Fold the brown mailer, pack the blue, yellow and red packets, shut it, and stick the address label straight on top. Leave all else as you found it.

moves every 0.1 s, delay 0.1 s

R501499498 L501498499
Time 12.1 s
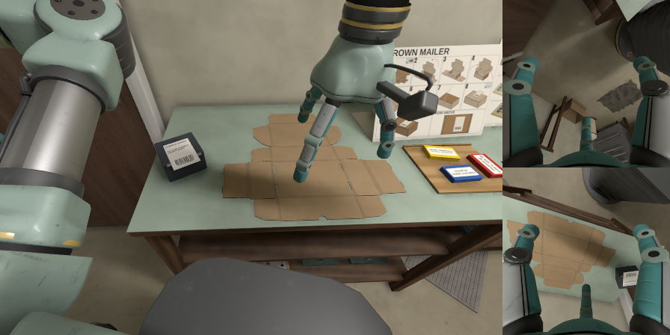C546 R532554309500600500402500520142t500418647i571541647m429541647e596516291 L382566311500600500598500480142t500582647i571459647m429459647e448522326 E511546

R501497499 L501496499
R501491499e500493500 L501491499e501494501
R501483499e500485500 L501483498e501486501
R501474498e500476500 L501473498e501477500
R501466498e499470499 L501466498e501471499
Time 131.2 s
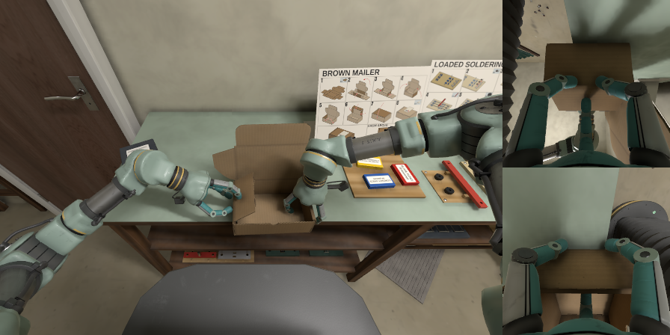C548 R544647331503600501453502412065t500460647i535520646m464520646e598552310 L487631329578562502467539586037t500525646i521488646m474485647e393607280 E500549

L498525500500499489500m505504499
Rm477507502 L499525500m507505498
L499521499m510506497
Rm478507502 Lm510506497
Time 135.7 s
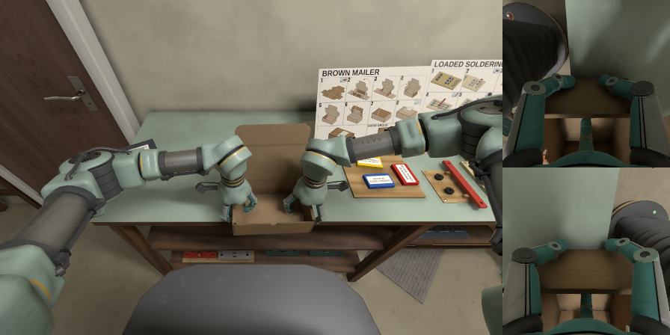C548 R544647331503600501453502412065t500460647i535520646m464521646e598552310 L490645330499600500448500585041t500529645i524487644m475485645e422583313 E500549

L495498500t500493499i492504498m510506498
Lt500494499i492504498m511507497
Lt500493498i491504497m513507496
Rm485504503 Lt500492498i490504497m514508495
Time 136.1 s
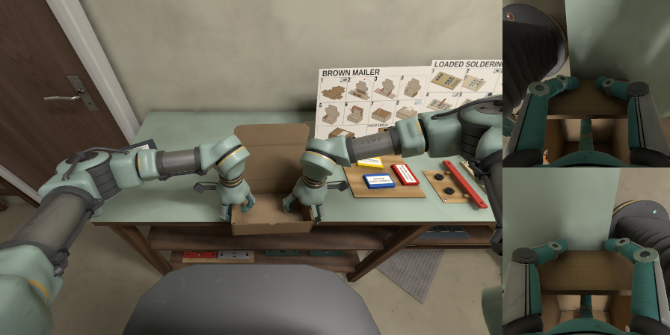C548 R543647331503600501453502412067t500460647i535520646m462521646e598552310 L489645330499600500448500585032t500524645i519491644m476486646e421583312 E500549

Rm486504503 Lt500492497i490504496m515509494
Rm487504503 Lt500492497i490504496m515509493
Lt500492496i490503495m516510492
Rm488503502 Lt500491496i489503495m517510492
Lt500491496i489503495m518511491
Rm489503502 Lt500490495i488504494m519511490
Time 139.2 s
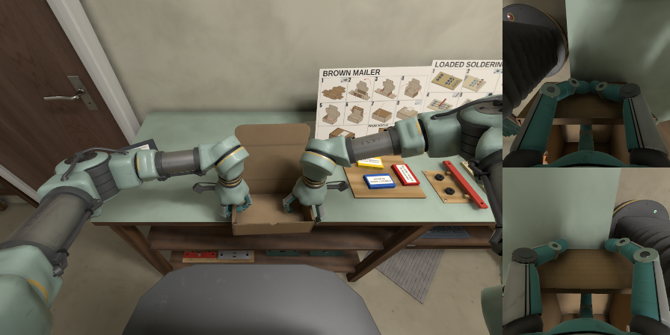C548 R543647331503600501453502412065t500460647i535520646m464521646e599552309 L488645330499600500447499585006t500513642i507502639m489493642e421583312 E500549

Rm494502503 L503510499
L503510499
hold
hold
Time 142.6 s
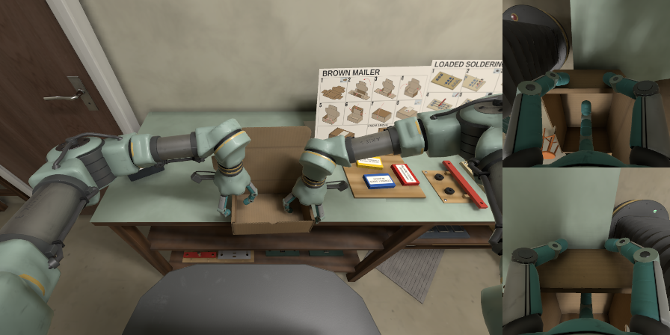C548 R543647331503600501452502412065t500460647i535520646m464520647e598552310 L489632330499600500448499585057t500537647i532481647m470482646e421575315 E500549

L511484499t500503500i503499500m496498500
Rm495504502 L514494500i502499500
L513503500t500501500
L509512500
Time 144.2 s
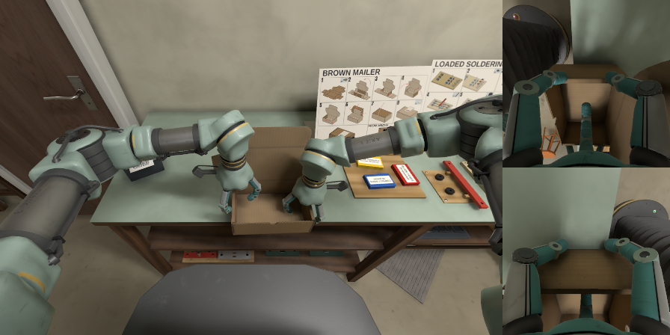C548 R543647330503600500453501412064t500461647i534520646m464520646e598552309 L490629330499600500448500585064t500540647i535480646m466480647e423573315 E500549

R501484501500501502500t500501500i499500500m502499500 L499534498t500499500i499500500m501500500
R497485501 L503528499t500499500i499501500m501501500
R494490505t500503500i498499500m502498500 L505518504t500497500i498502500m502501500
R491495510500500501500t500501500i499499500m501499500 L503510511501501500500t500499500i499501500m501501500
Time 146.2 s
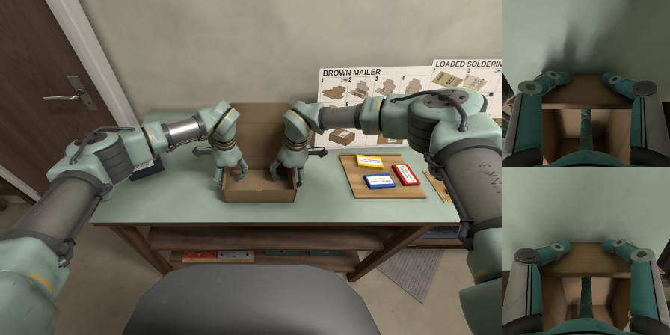C548 R534643359501600500449500414056t500464646i532518646m469518646e582553316 L483642360499600500451499587055t500536647i532482647m470482646e429575316 E500549

R503490498 L497490497i499500500
R506480497t500501500 L494480495t500500499
R507463497t500499500i500501500m499500500 L493464495t500501500i500499500m498499500e489483501
R507452495t500497500i502502500m498501500 L492453494t500503500i502498500m497498500
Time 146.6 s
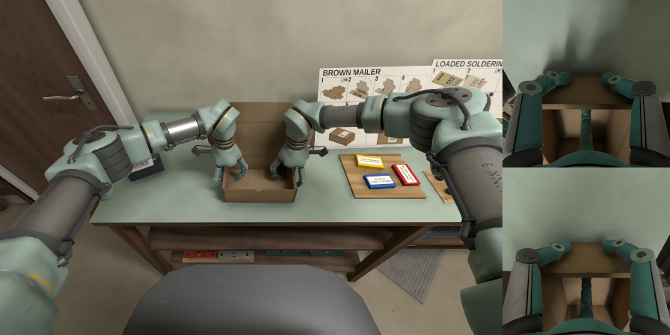C548 R535641359501600500449500414055t500465647i531518646m469518646e582552315 L482640360499600500451499587055t500535647i531482647m470482646e428574316 E500549

R512452489t500497500 L486452489
R521459482t500497500i502501500m498501500 L477458482t500502500i502499500m497499500
R532470474m498501500e535476483 L465470474
R540478468i501501500e542480478 L456478468t500502500i501499500m498499500
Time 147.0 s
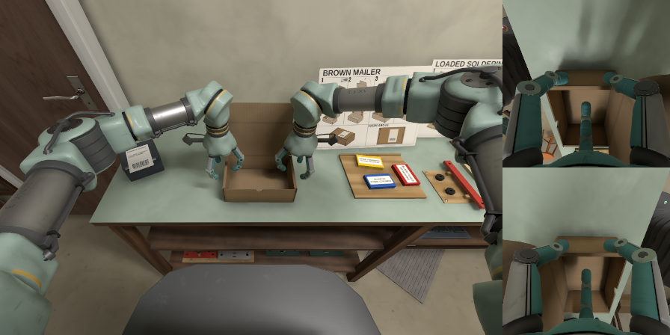C548 R538627357500600501449501414060t500462647i533519646m467519646e588542313 L478627358499600501451499587060t500538647i533481647m467481647e421566316 E500549

R544483464t500499500 L451483465
R545485462t500499500i502501500m498501500 L449485463i502499500
R546486462t500499500 L449485462t500501500
R544486464 L451486464
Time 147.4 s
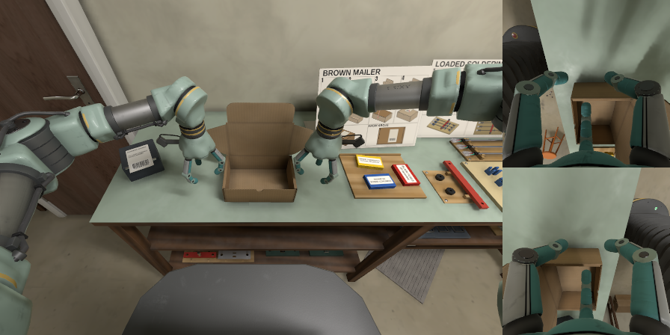C548 R551621347501600501449501414063t500460647i534520646m466520646e603536305 L464621348499600501451499587063t500540647i534480647m466480647e405563310 E500549

R532490473 L464490473
R518494484
hold
hold
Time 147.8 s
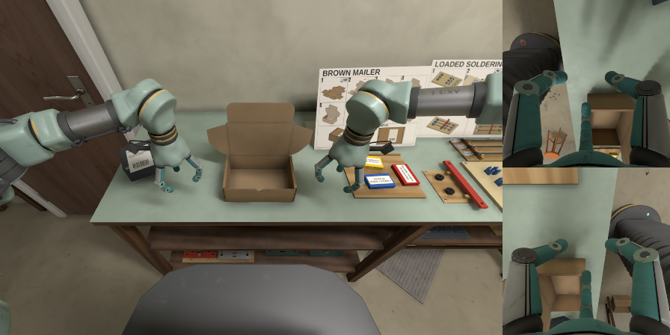C548 R562618338500600501449501414065t500460647i535520646m465520646e614534297 L452617339499600501451499587065t500540647i535480647m466480647e392561303 E500549

hold
hold
hold
hold
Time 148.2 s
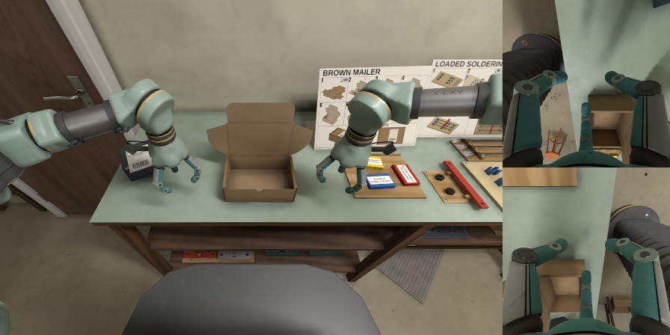C548 R563618337501600500449500414065t500460647i535520646m465520646e615534295 L451618339499600500451499587065t500540647i535480647m465480647e391561302 E500549

R501498498 L499498498
R501498498 L499498498
R501498498
hold
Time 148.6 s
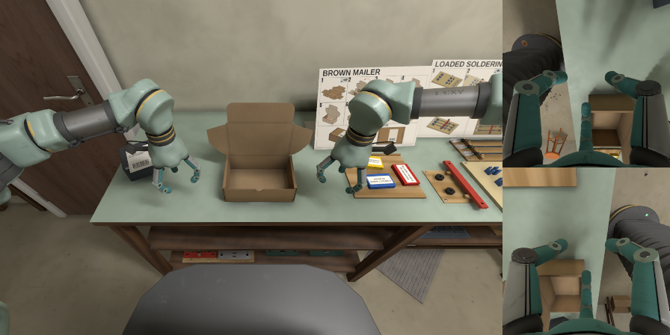C548 R563617337501600500449501414065t500460647i535520646m465520646e615534296 L451617339499600500451499587065t500540647i535480647m465480647e391561302 E500549

hold
B503499500
B512498500
B523496500
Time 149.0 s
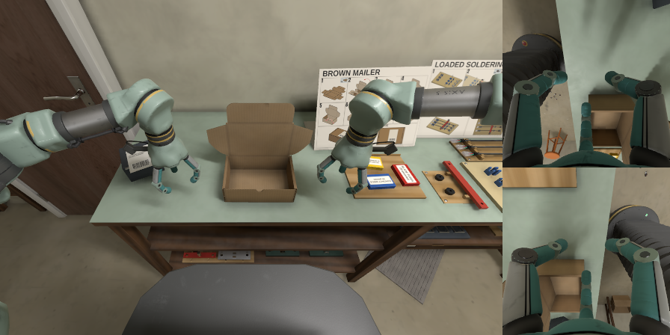C548 R563617338501600500449501414065t500460647i535520646m465520646e615534296 L451617339499600500451499587065t500540647i535480647m465480647e391561302 E500549

L501501503 B530495500
B530494500
B522496500
hold
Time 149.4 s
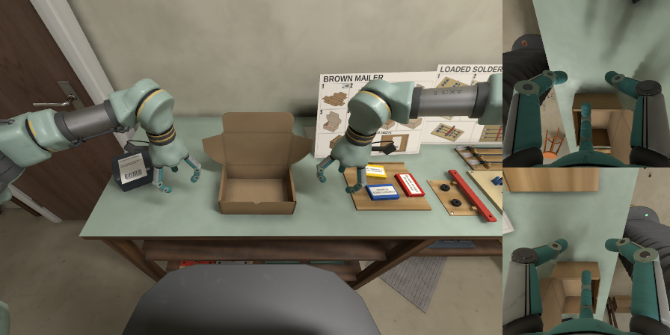C549 R563618337501600499449500414065t500460647i535520646m465520646e614534293 L451618339499600499451500587065t500540647i535480647m465480647e391560299 E500549

hold
hold
hold
hold
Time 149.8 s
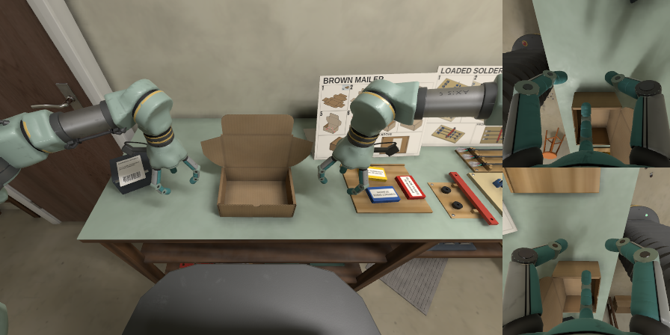C548 R563616337501600501449501414065t500460647i535520646m465520646e616533296 L451616338499600501451499587065t500540647i535480647m465480647e391560303 E500549

hold
hold
hold
hold
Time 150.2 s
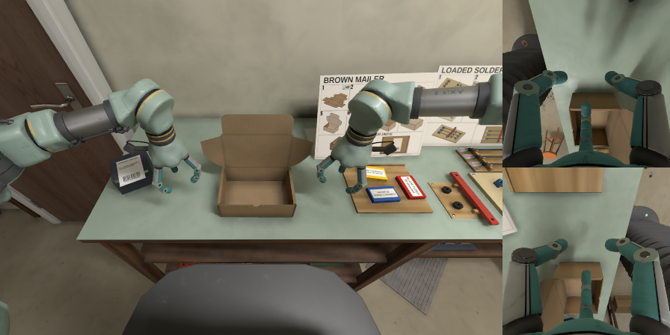C549 R563618337501600500449500414065t500460647i535520646m465520646e614534295 L451618338499600500451500587065t500540647i535480647m465480647e391560301 E500549

hold
hold
hold
hold
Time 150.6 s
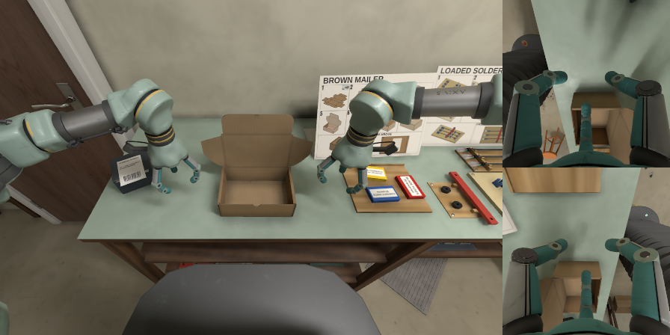C548 R563617337501600500449501414065t500460647i535520646m465520646e615534296 L451617339499600500451499587065t500540647i535480647m465480647e391560302 E500549

R503500500500502500500
R520503501500511500500
R539507503500522500500t500499500
R555511505500530500500
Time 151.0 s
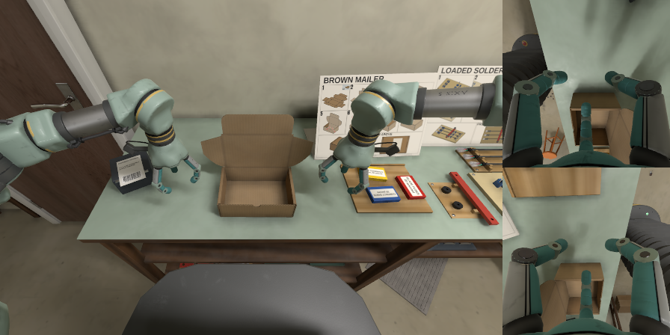C548 R566618337501600500444500417065t500460647i535520646m465520646e616534295 L451617338499600500451499587065t500540647i535480647m465480647e391560302 E500549

R562513507500534500500t500498500i501501500m499501500
R565514507500536500500t500499500
R565514508500536500500
R565514508500537500500
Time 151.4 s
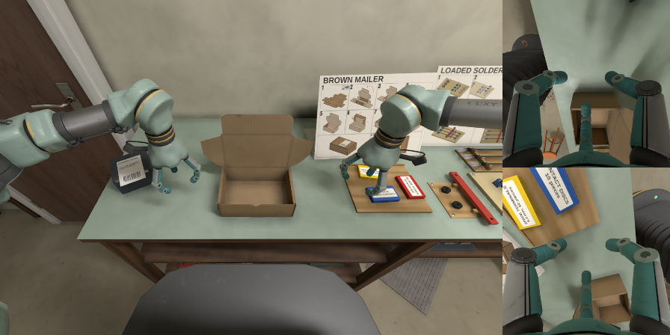C548 R585622340500600500418500442067t500458647i536521646m464521646e624538288 L451617339499600500451499587065t500540647i535480647m465480647e391560302 E500549

R564514507500536500500t500499500i501500500m499500500
R564513507500536500500e511513487
R561512506501534500500e508511491
R545509504501525499500
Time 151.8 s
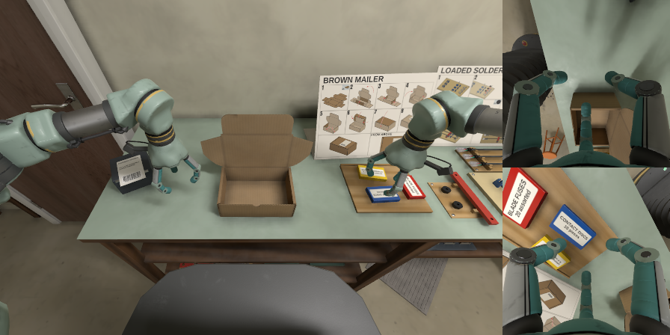C548 R605627343499600499402499478068t500458647i536521646m464521646e629543281 L451617339499600500451499587065t500540647i535480647m465480647e391560302 E500549

R526504502501515499500
hold
hold
hold
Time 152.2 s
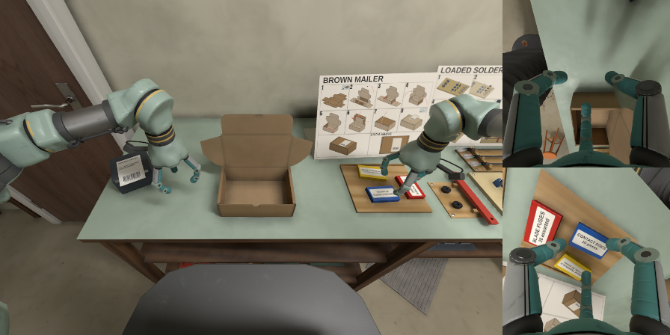C548 R614629344500600500400500496068t500458647i536521646m463521646e631545279 L451617339499600500451499587065t500540647i535480647m465480647e391560302 E500549

R499498499500500500500
hold
hold
R498519500t500499500i501501500m499501500
R498538502500499500500
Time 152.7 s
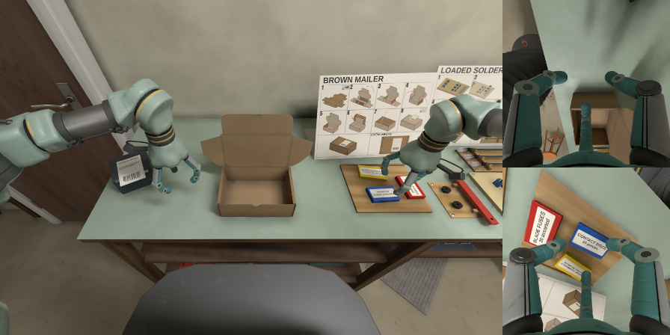C548 R614629344500600500400500496068t500458647i536521646m463521646e631545279 L451617339499600500451499587065t500540647i535480647m465480647e391560302 E500549

R498546502t500499500
R498539501t500501500i499500500m501500500
R499526500t500505499i495497499m505497499
R499515499t500501500i500500501m500500501
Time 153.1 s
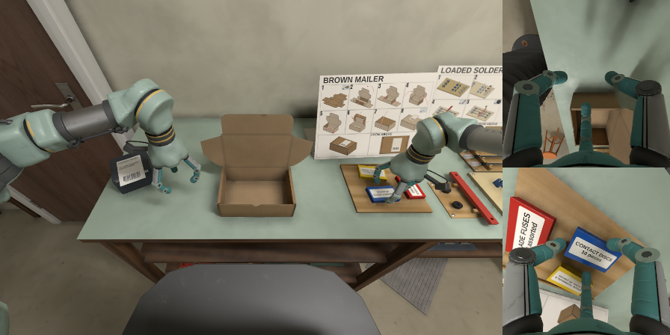C548 R614642345500600499400500495069t500457647i537522646m463522646e629551282 L451617339499600500451499587065t500540647i535480647m465480647e391560302 E500549

Ri500500501m500500501
hold
hold
Rt500503500i497498500m503498500
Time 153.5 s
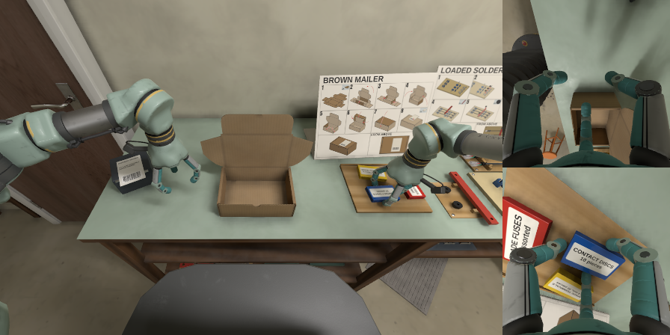C548 R614645345500600500400500495068t500458647i536521647m464521647e628553283 L451617339499600500451499587065t500540647i535480647m465480647e391560302 E500549

Rt500504499i495497499m505497499
Rt500503500i498499500m502499500
Rt500503500i496498499m504498499
Rt500506499i491495498m508495498
Rt500505499i492495498
Rt500507499i490494498m510494498
Rt500511497i486492496m515492496
Ri485492496
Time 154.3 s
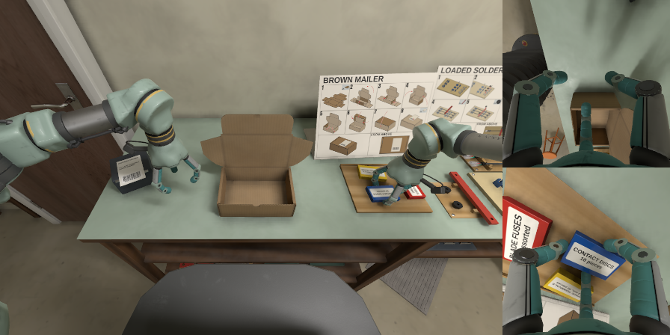C548 R614645345500600500400500495061t500462647i533519647m466519646e628553283 L451617339499600500451499587065t500540647i535480647m465480647e391560302 E500549

Rt500511497m515493496
R499497499t500507498i484494495m516494495
R499492499m516495496
R499485498i483495496
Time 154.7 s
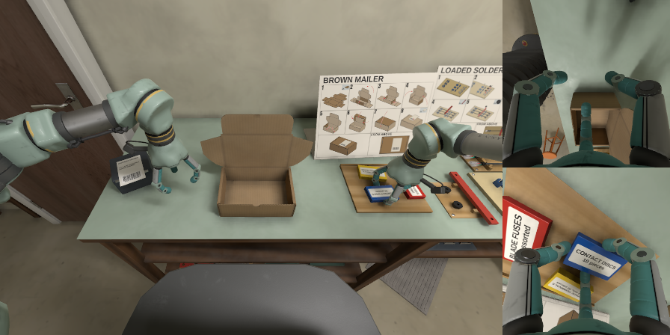C548 R614645345500600500400500495056t500466645i533517646m467517646e628553283 L451617339499600500451499587065t500540647i535480647m465480647e391560302 E500549

R499474498i483496496m516496496
R499467498m517496496
R499472499
R499482499m517496496
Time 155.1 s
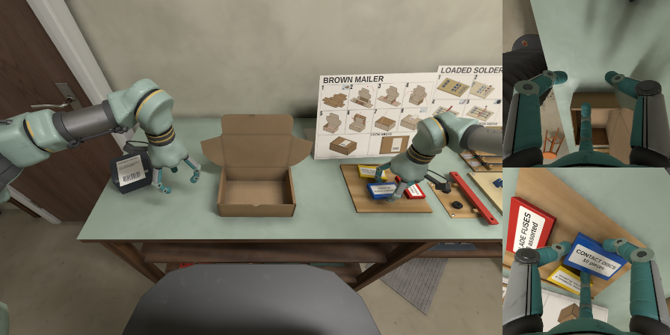C548 R614639345500600500400500495056t500466645i533517646m467517646e629550281 L451617339499600500451499587065t500540647i535480647m465480647e391560302 E500549

hold
Rt500505499i483496495
Rm517496495
hold
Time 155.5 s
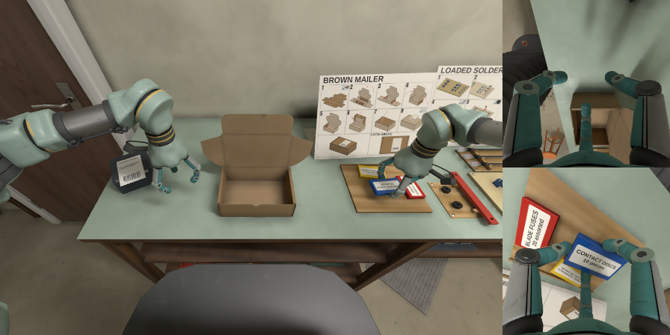C548 R614635345500600500400500495056t500467645i533517646m467518646e630549281 L451617339499600500451499587065t500540647i535480647m465480647e391560302 E500549

Ri483496495m517497495
Rt500504499
Ri483497495
R498498499
hold
Rm517497496
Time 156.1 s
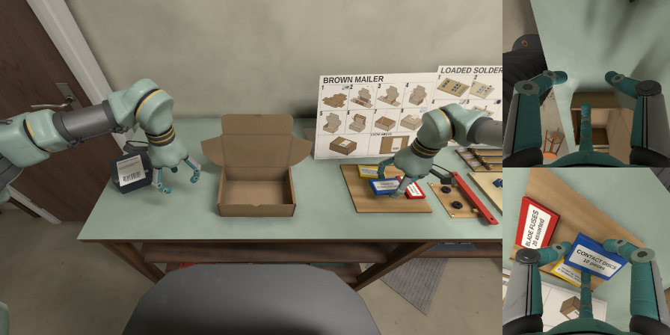C548 R614635345500600500400500495056t500467645i533518646m467518646e630548281 L451617339499600500451499587065t500540647i535480647m465480647e391560302 E500549

hold
Rt500503500
hold
Ri482497495
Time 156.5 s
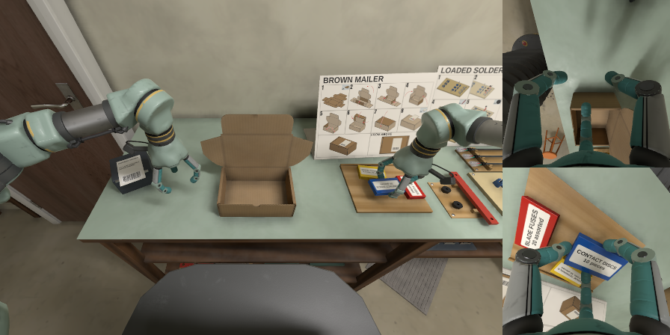C548 R614635345500600500400500495056t500467646i533518646m467518646e630548281 L451617339499600500451499587065t500540647i535480647m465480647e391560302 E500549

R488495498
R467489497t500502499m518498495
R447483496500501500500e488489515
R435479496i482497495e484485519
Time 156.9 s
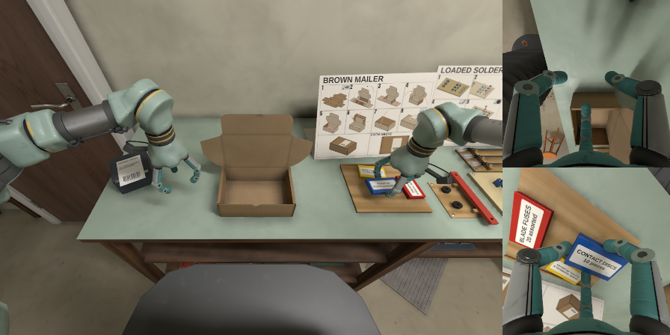C548 R609634345500600500400500495056t500467646i533518646m467519646e629548281 L451617339499600500451499587065t500540647i535480647m465480647e391560302 E500549

R431479495
R430479495500501500500
R429481495500502500500
R429482495
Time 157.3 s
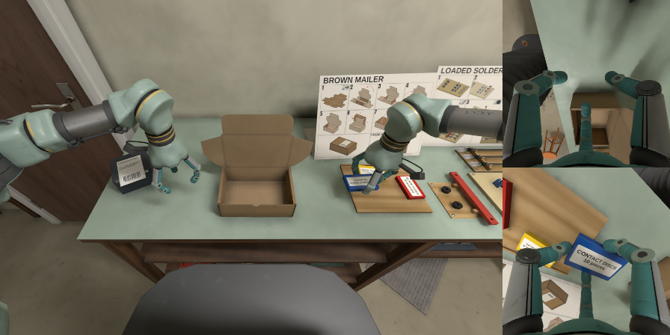C548 R588628344500600500400500496056t500467645i533519646m467519646e625544287 L451617339499600500451499587065t500540647i535480647m465480647e391560302 E500549

R429484496
R429486497500501500500
R428488497
R428490497500502501500e455496533
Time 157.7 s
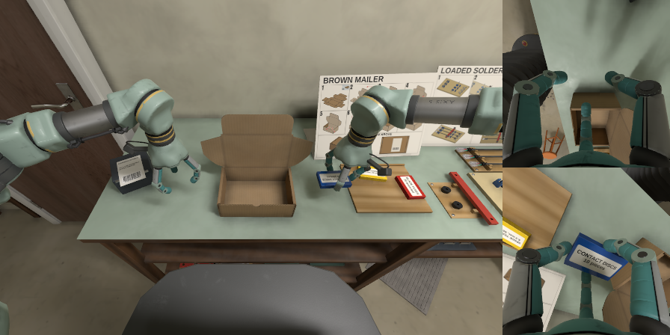C548 R565623343500600500400500498056t500467645i533519646m467519646e616541296 L451617339499600500451499587065t500540647i535480647m465480647e391560302 E500549

R428492498
R428494499
R428496499500501500500
R428498499500502500500
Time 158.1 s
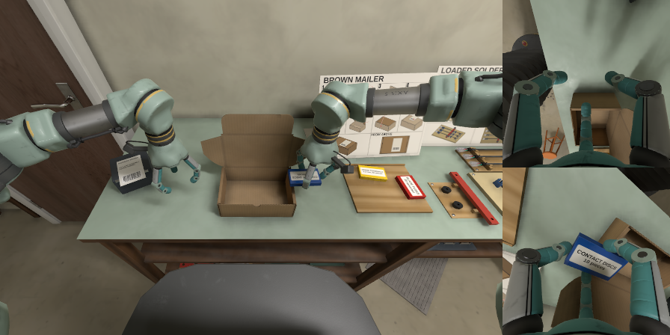C548 R543621343500600500400500500056t500467645i533519646m467519646e602540306 L451617338499600500451499587065t500540647i535480647m465480647e391560302 E500549

R428499500
R430502500
R438510500500501501500
R450521499
